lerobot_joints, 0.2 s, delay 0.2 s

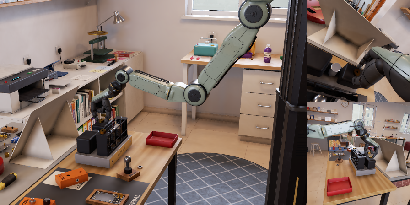R joints 16 27 78 -6 -68 9, 733 -190 147, 0 0 -100, 91 -42 0, 21, tips 19 28 149, 20 85 150, 8 53 87, -14 48 79. Torso joints 759. Base. Camera 383 1571 839, 5 -94 -32, -100 -6 0
{"j1.pos": 16.3, "j2.pos": 26.5, "j3.pos": 78.0, "j4.pos": -5.5, "j5.pos": -68.0, "j6.pos": 9.0, "grip.pos": 18, "thumb_x.pos": 19.5, "thumb_y.pos": 28.5, "thumb_z.pos": 148.9, "index_x.pos": 20.0, "index_y.pos": 84.8, "index_z.pos": 150.1, "middle_x.pos": 8.1, "middle_y.pos": 52.6, "middle_z.pos": 86.7, "ring_x.pos": -13.6, "ring_y.pos": 48.1, "ring_z.pos": 78.9, "t1.pos": 759.0, "forward.pos": 0.0, "left.pos": 0.0, "turn_left.pos": 0.0}

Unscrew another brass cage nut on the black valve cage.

{"j1.pos": 16.3, "j2.pos": 26.7, "j3.pos": 79.2, "j4.pos": -5.5, "j5.pos": -69.4, "j6.pos": 8.8, "grip.pos": 20, "thumb_x.pos": 19.4, "thumb_y.pos": 26.2, "thumb_z.pos": 148.9, "index_x.pos": 19.3, "index_y.pos": 85.0, "index_z.pos": 150.1, "middle_x.pos": 8.1, "middle_y.pos": 52.5, "middle_z.pos": 89.4, "ring_x.pos": -13.6, "ring_y.pos": 48.1, "ring_z.pos": 79.7, "t1.pos": 759.0, "forward.pos": -0.1, "left.pos": 0.0, "turn_left.pos": 0.0}
